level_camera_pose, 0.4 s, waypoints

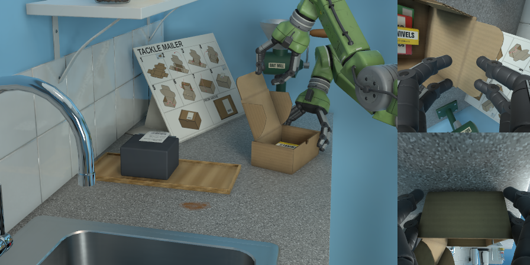R 292 499 1524, -33 84 -44, 82 3 -56, 104, tips 19 -60 147, 18 60 147, -18 63 146, -18 -62 146. L 188 301 1473, -42 87 26, -84 -48 26, 31, tips 18 24 147, 18 -23 146, -18 -23 146, -18 23 147. Base. Camera 532, 0 30 95, 100 -1 0
R573625631467584456582503444104t500500500i500500500m500500500r500500500 L547575618458587526416452526031t500500500i500500500m500500500r500500500 B500500500

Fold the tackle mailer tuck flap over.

R573625631467584456582503443104m500456499r500544499 L533572627452582531431443544031i500499500m500499500r500501500
